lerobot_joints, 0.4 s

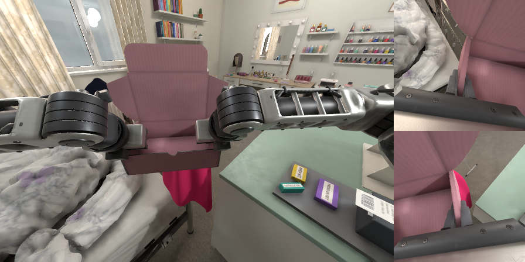R joints 100 38 -87 129 60 -92 90, 447 -102 223, 67 0 -74, -1 -100 -1, 9. L joints 101 42 -88 130 61 -91 86, 446 123 223, 67 1 -75, -1 -100 -1, 9. Torso joints 365. Base. Head -8 32. Camera 129 -12 460, 84 -12 -53, -14 -99 0
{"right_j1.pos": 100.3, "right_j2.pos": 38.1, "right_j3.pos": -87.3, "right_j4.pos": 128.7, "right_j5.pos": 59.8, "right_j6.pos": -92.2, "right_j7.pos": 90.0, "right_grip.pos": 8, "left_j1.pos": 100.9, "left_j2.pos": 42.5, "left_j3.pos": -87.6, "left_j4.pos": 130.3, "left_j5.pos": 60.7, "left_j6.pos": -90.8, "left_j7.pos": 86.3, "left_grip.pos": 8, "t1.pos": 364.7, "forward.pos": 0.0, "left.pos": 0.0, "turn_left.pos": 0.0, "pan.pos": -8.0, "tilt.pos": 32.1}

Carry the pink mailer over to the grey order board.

{"right_j1.pos": 100.4, "right_j2.pos": 38.0, "right_j3.pos": -87.3, "right_j4.pos": 128.9, "right_j5.pos": 59.8, "right_j6.pos": -92.4, "right_j7.pos": 89.8, "right_grip.pos": 0, "left_j1.pos": 101.0, "left_j2.pos": 42.3, "left_j3.pos": -87.6, "left_j4.pos": 130.3, "left_j5.pos": 60.7, "left_j6.pos": -91.1, "left_j7.pos": 86.5, "left_grip.pos": 0, "t1.pos": 364.7, "forward.pos": 27.3, "left.pos": -3.2, "turn_left.pos": -14.8, "pan.pos": -8.0, "tilt.pos": 32.1}
